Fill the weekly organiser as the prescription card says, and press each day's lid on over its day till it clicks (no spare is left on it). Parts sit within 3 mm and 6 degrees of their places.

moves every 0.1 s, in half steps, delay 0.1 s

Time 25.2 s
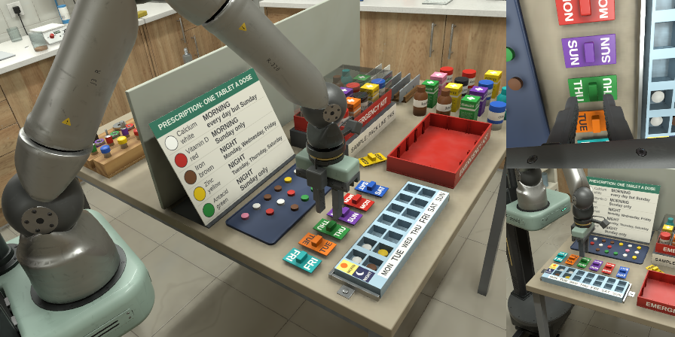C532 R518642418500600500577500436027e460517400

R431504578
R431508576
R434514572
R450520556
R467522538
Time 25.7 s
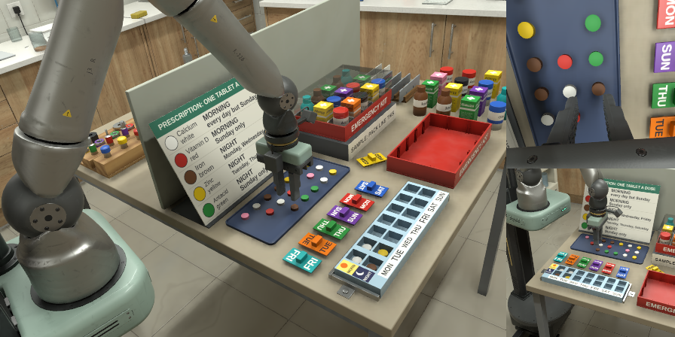C532 R499644438500600500577500436027e451514409

R483514518
hold
hold
hold
R500514500
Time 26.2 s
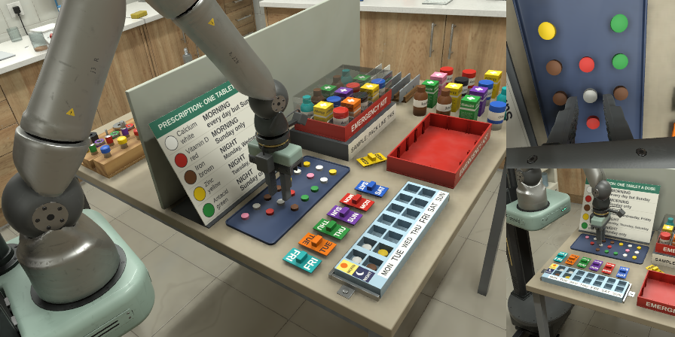C532 R496646442500600500577500436027e450515413

R500528500
R500526500
R500514500
hold
hold
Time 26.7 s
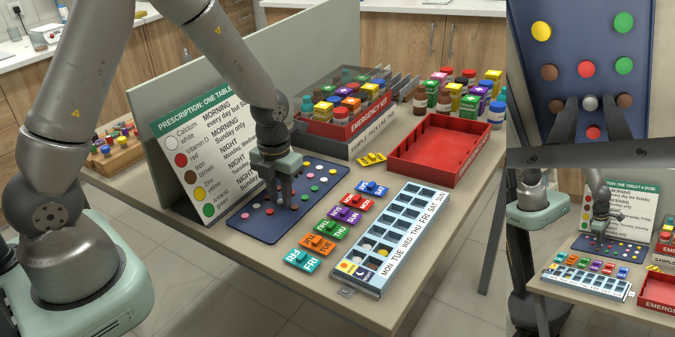C532 R496651442500600500577500436027e453518414

R500500500500500500487
hold
hold
hold
R500498498
R507484495
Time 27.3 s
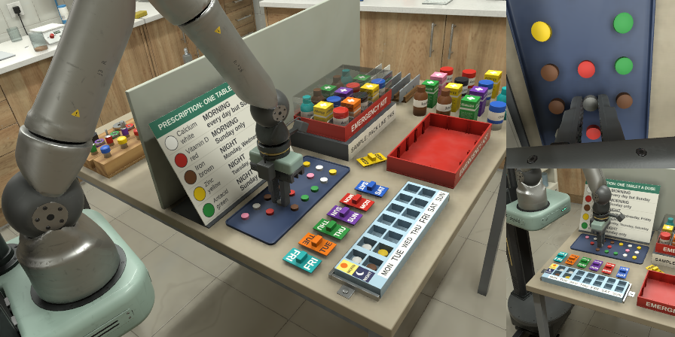C532 R496651442500600500577500436017e453518414

R518468486
R538460469
R557464453
R568472445
R572480443
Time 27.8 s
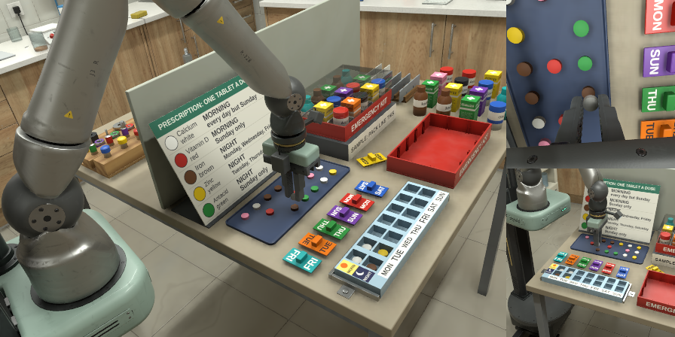C532 R506643434500600500577500436017e453515409

R572488443
R572492443
R572498441
R572502441
R570506443
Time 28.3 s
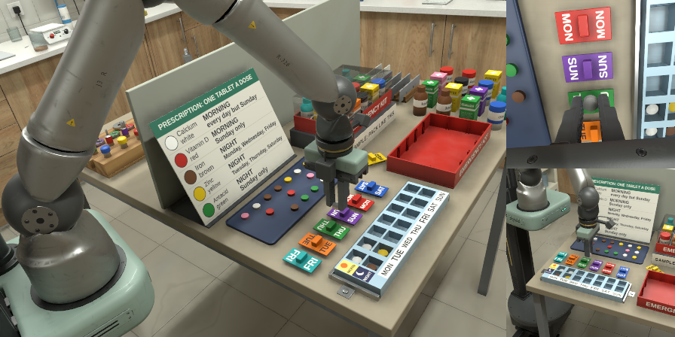C532 R526640418499600500577501436017e462519401

R568510445
R555518455
R538522471
R518522486
R507520495
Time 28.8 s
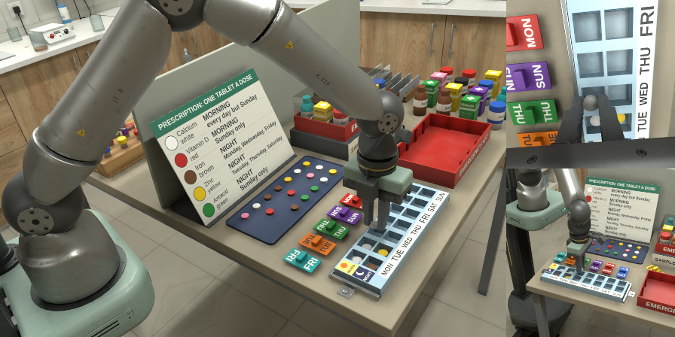C532 R541645407499600500577501436017e472527396

R500512500
hold
hold
hold
R500500500500500500511
hold
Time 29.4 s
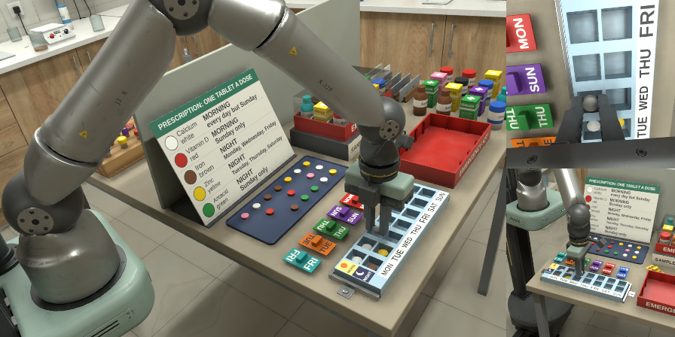C532 R541647406500600500577500436017e474529396

hold
hold
hold
hold
R489488509
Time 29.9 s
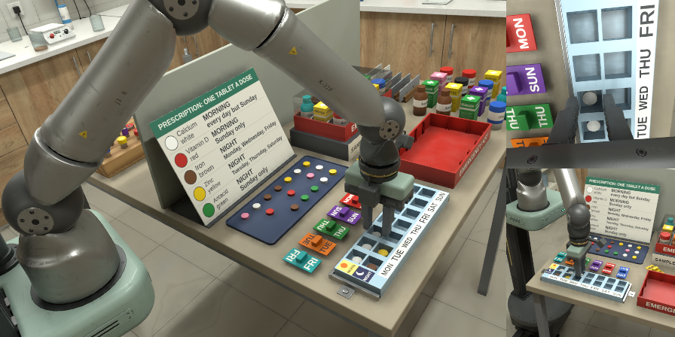C532 R541647406500600500577500436028e474529396

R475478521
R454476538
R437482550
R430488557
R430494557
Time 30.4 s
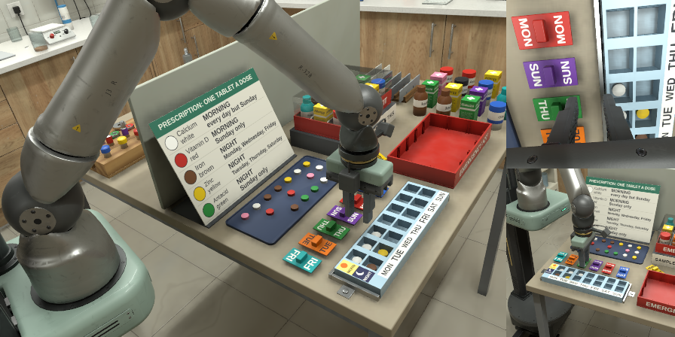C532 R532642414500600500577500436028e466523399

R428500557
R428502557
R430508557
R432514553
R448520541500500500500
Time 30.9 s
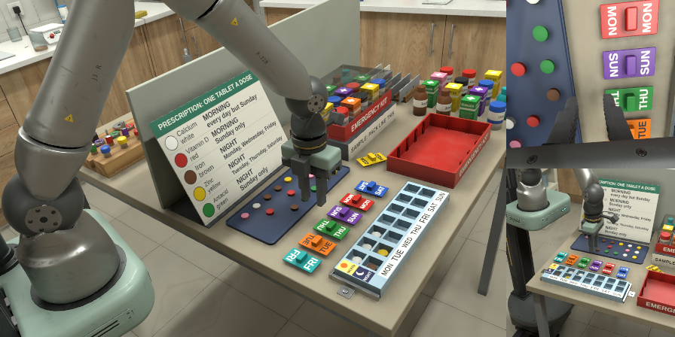C532 R512642429500600500577500436028e456516406

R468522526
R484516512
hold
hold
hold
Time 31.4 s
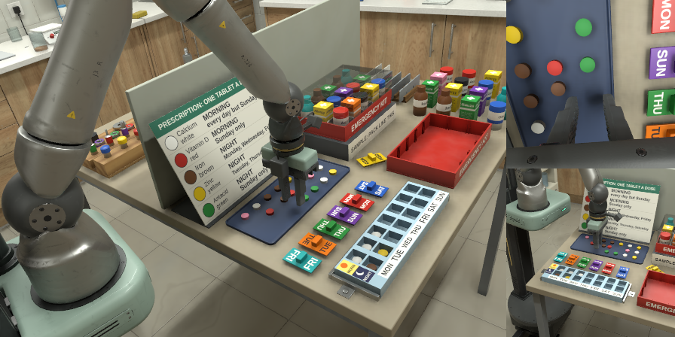C532 R503646436500600500577500436028e454516410

R490494517
R479490534
R476498541
R479508538
R487508524
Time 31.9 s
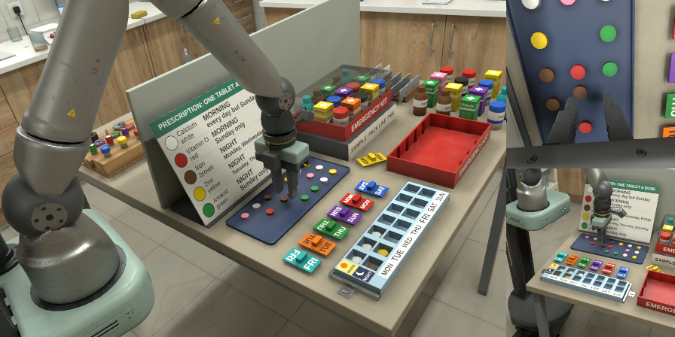C532 R499646443500600500577500436028e452516412

hold
hold
hold
R500514500
R502528498
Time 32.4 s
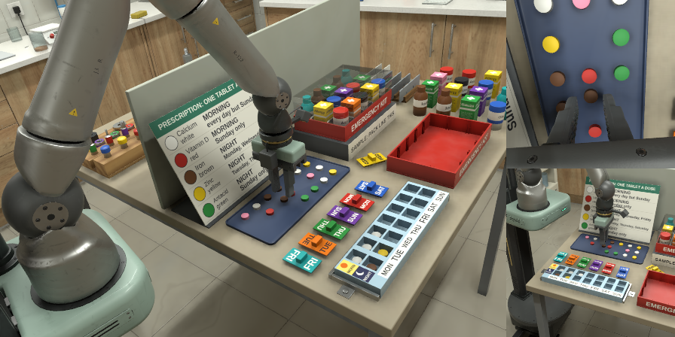C532 R498647445500600500577500436028e451516414

R502526498
R500512500
hold
R500502500
R500500500500500500487
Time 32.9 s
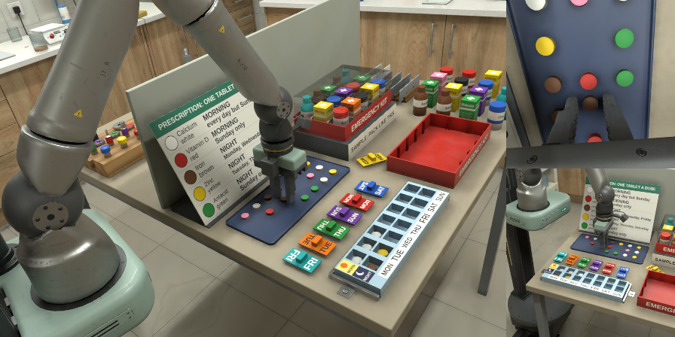C532 R498651445500600500577500436028e454519416

R500500500
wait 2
R502498498
R509482491
R521466481
R544460461
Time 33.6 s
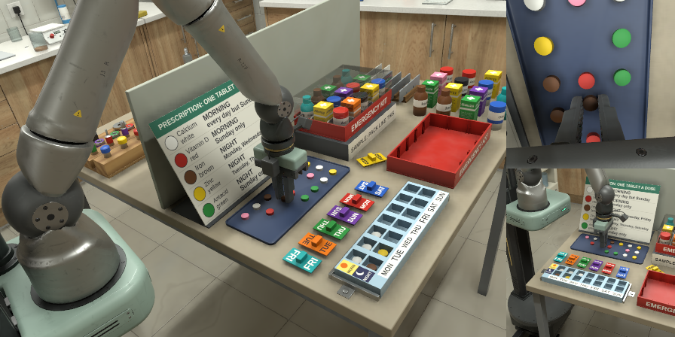C532 R499650444500600500577500436017e454518415

R564464444
R574474433
R576482430
R578488430
R578492430
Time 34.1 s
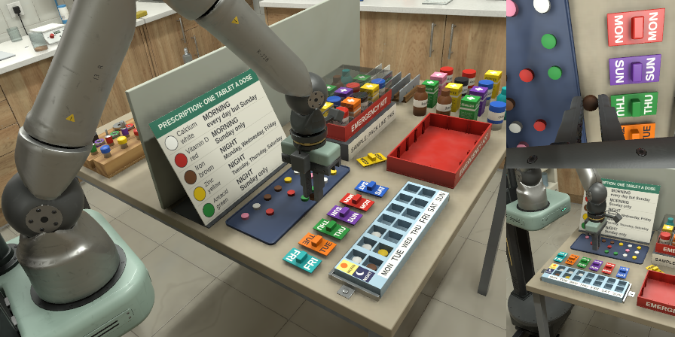C532 R516641429500600500577500436017e458518405

R576498430
R578502432
R578506432
R574510433
R558518445
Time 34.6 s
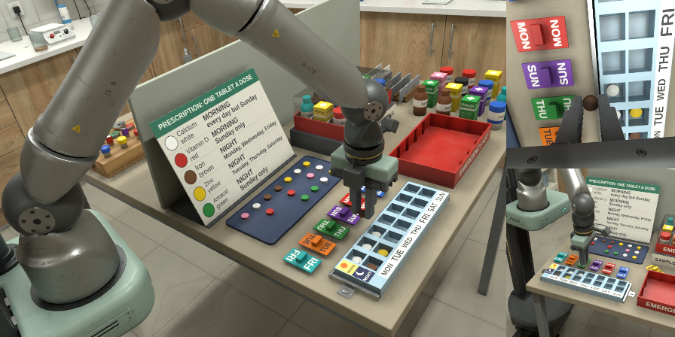C532 R538641410500600500577500436017e469525397

R541524463
R521524483
R507518495
R500510500
hold
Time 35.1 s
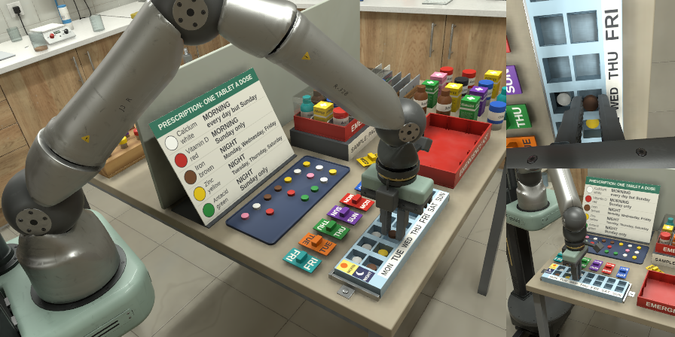C532 R547646401500600500577500436017e477532393

hold
hold
R500500502500500500511
hold
hold
hold
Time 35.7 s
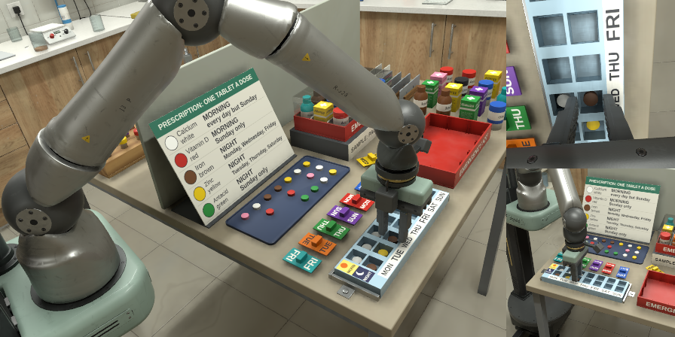C532 R547647401500600500577500436028e477532393

hold
hold
R494488515
R485478534
R476478559
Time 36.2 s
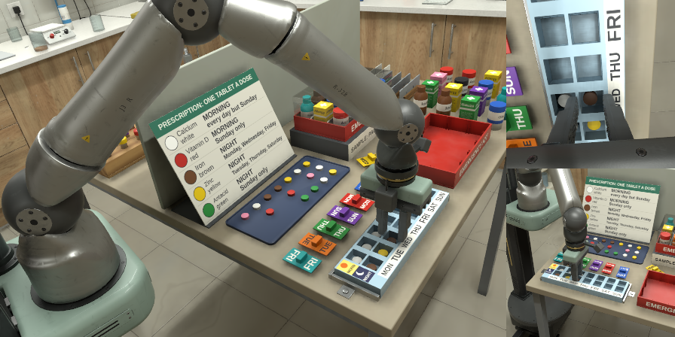C532 R547646403500600500577500436028e476531394

R467486578
R462490590
R461492592
R464496590
R464500590
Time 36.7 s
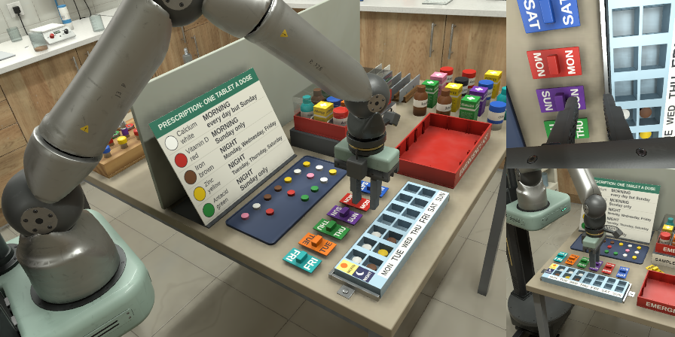C532 R538642424500600500577500436028e470527403

R461502592
R461504592
R462510590
R464516584e485510550
R473520567
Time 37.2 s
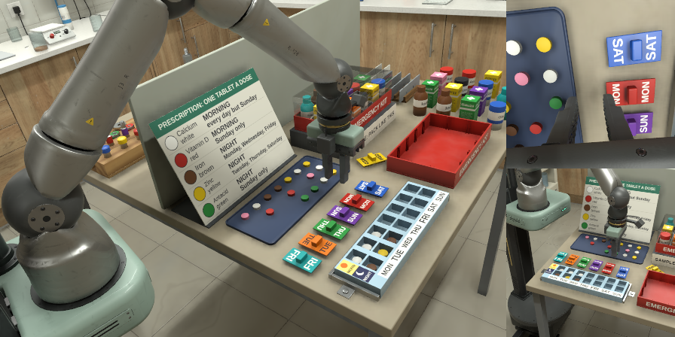C532 R527642448500600500577500436028e465527416

R482520544
R491514521
hold
hold
hold
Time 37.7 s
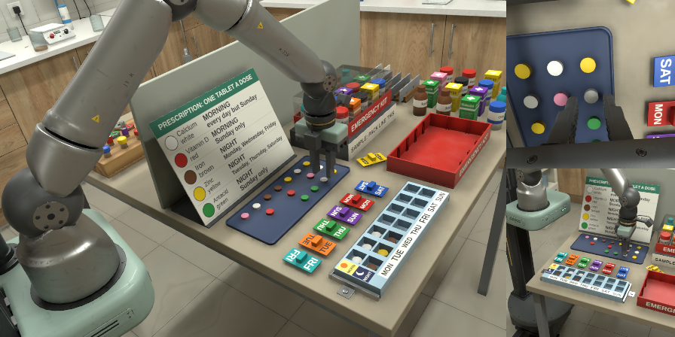C532 R523646459500600500577500436028e464530423

hold
R500514500
R500528500
R502526500
R500514498
R500504500
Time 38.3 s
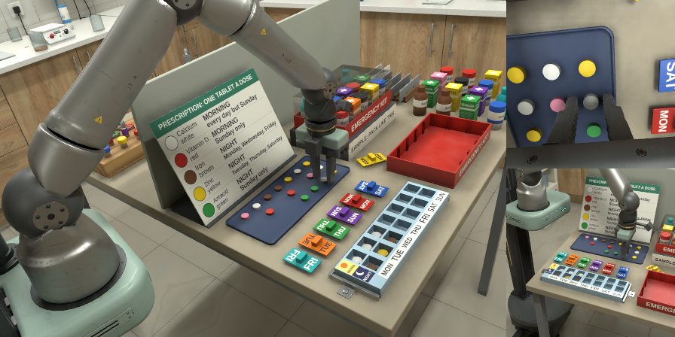C532 R523651459500600500577500436028e465532423

hold
R500500500500500500487
hold
hold
hold
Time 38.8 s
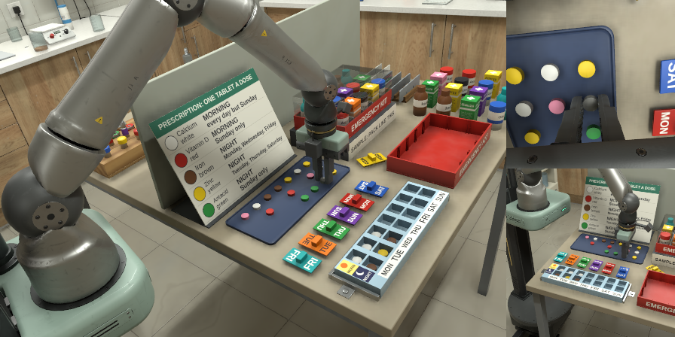C532 R523651459500600500577500436016e466532423

R502496500
R505482493
R511466477
R525458451
R538462428
R546472415
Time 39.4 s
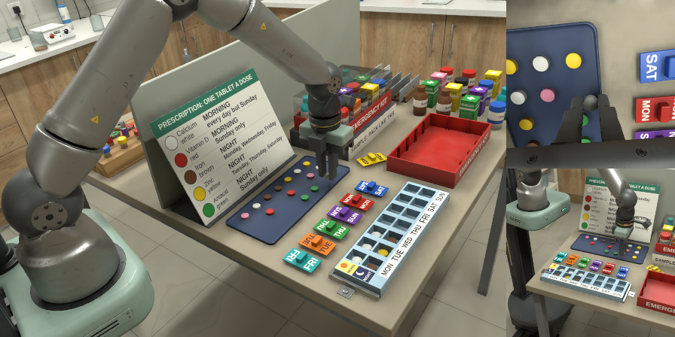C532 R526645454500600500577500436016e465529419

R548482414
R548490412
R546496409
R548502412
R548510416
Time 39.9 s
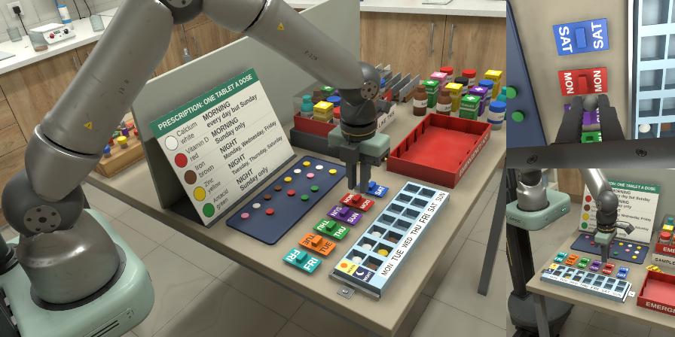C532 R539640430500600500577500436016e470528407

R535520432
R525524453
R513524478
R503520494
R498512502
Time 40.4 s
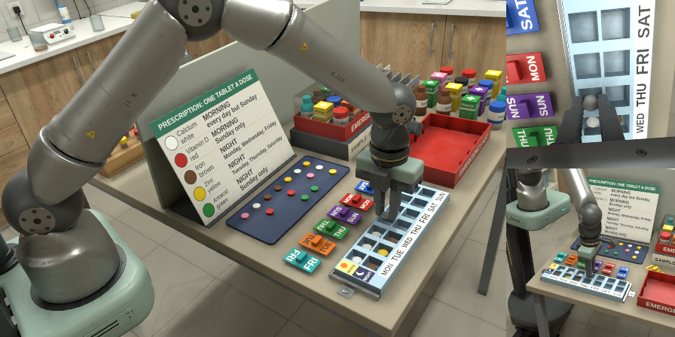C532 R548645414500600500577501436016e477533400

hold
hold
hold
R500500500500500500511
hold
hold
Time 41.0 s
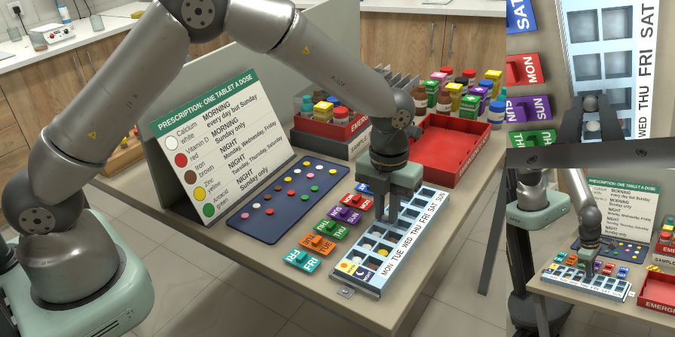C532 R547647414500600500577500436027e477533400

hold
hold
hold
R496488518
R487476539
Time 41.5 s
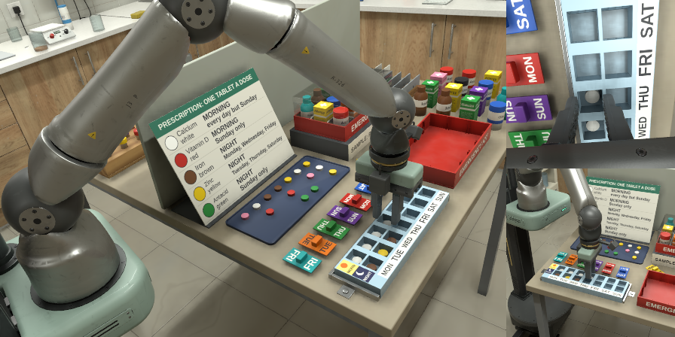C532 R547647414500600500577500436027e477533400

R477476568
R470482587
R467488598
R466494600
R466500600
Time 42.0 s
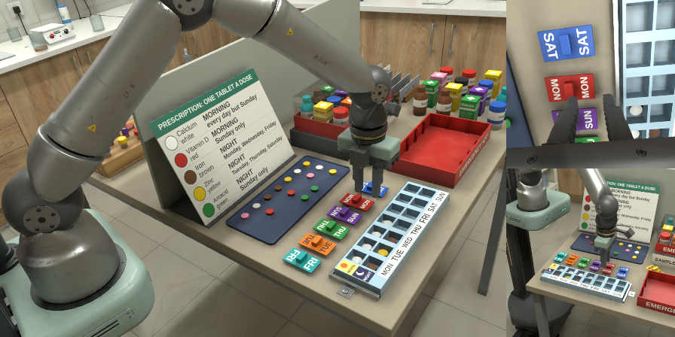C532 R541641433500600500577500436027e471530409

R466504600
R466508600
R467514594
R476520573
R483524548
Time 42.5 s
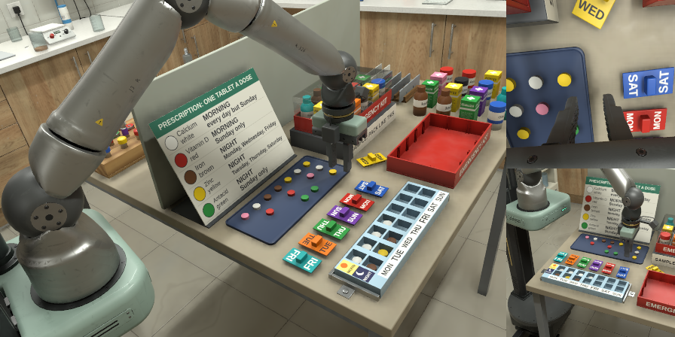C532 R531643460500600500577500436027e467533422

R493516523
hold
R500500500
hold
R500502500
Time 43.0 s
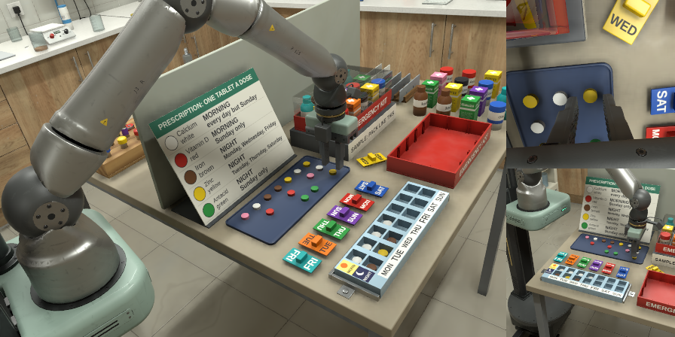C532 R529646467500600500577500436027e467535426

R500514500
R500526500
R500524500
R500514500
hold
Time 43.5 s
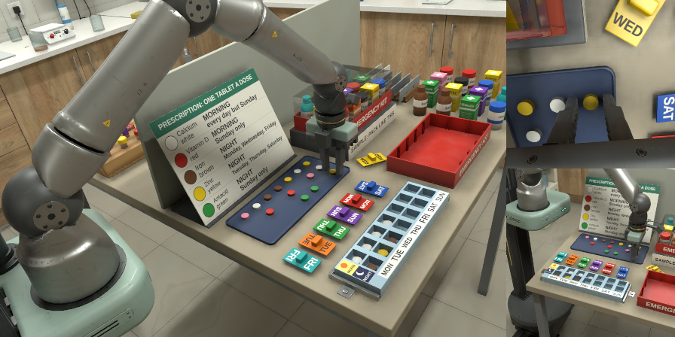C532 R529651467500600500577500436027e469537427

hold
R500500500500500500487
hold
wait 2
R500498498
R506482489
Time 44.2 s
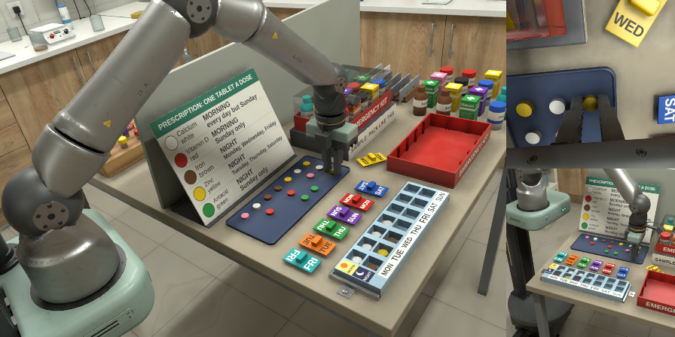C532 R529651467500600500577500436016e469538427

R511466475
R521460448
R530464423
R536472410
R539482408
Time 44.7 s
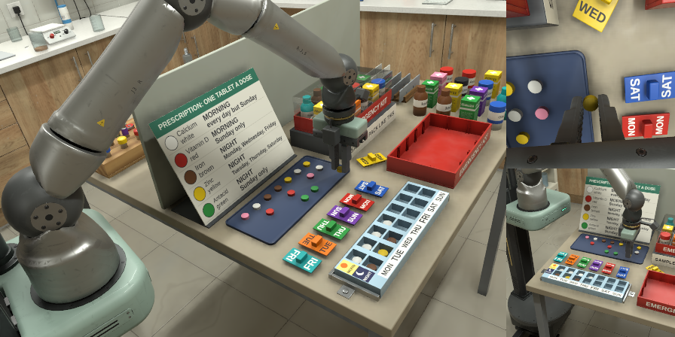C532 R534643456500600500577500436016e469533420

R539488408
R539492406
R539496406
R539502406
R539506408
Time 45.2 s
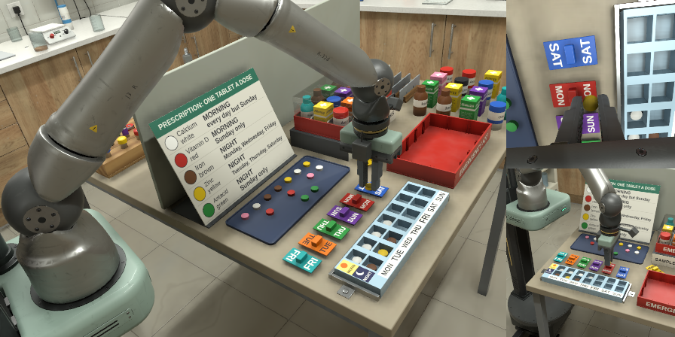C532 R545640430500600500577500436016e473531407

R538510412
R530518429
R519524450
R511522475
R503520492
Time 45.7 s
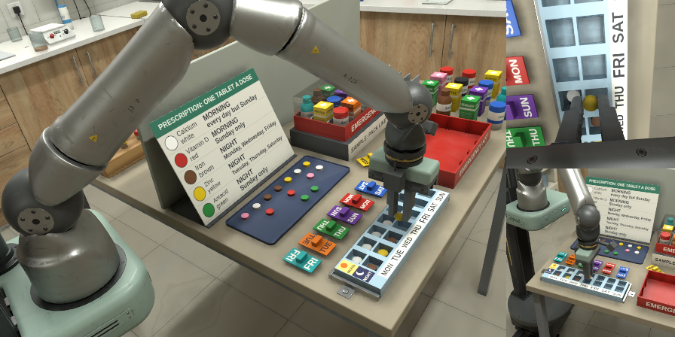C532 R553644410499600500577501436016e479535397

R500512500
hold
hold
R500500502500500500511
hold
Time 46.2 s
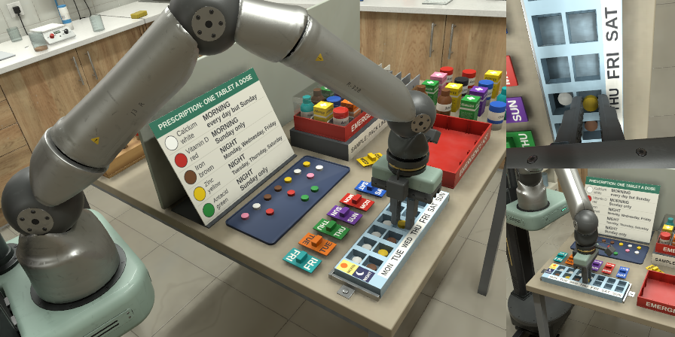C532 R554647409500600500577500436016e480537397

hold
hold
hold
hold
R500500500500500500472
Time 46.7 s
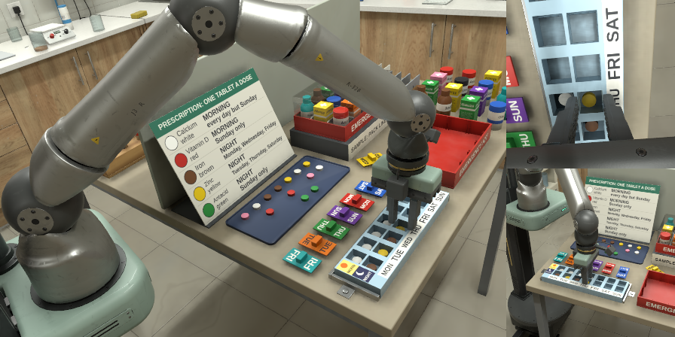C532 R554647409500600500577500436027e480537397

hold
hold
hold
R498504500
R498514500
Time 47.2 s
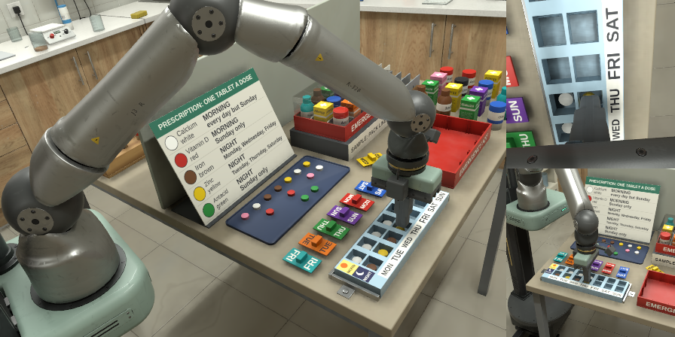C532 R554647409500600500577500436000e480537397

R498518500
R500514500
hold
R504504501
R506502501
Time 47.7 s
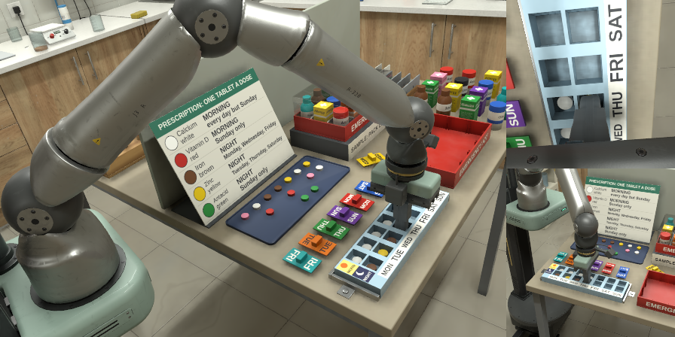C532 R554649409500600500577500436000e481538397

hold
R502496500
R500484500
R498478500
R496484499
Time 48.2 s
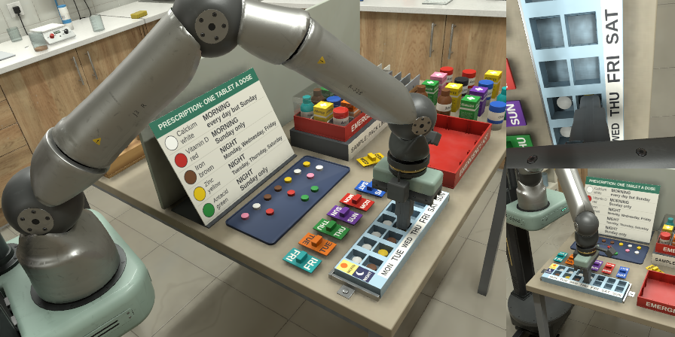C532 R554647409500600500577500436000e481538397

R498494500500500500528
hold
hold
hold
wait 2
R492490515
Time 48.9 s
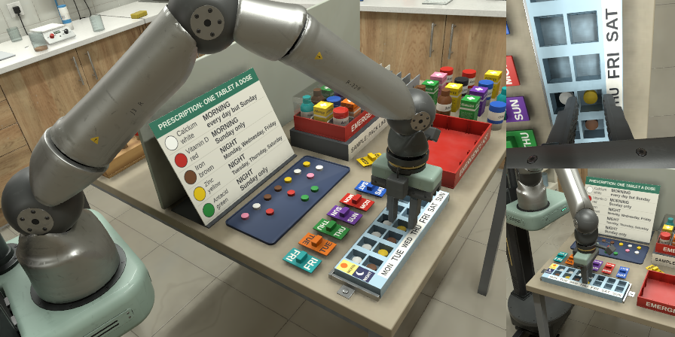C532 R554646409500600500577500436028e480536397

R483480534
R472480557
R464486576
R458488585
R458492585
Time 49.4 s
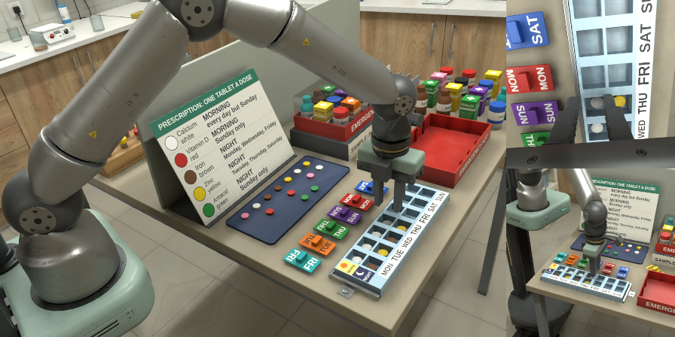C532 R548642421500600500577500436028e476532402

R458496585
R458500585
R458500585
R458502585
R458504587
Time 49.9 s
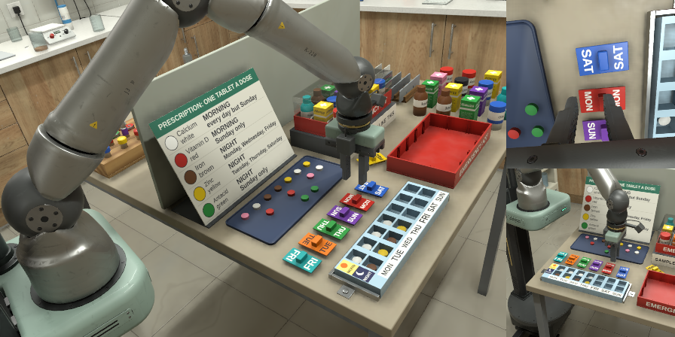C532 R536641444500600500577500436028e469530413

R458506585
R459510583
R461516580
R469520564
R480522542
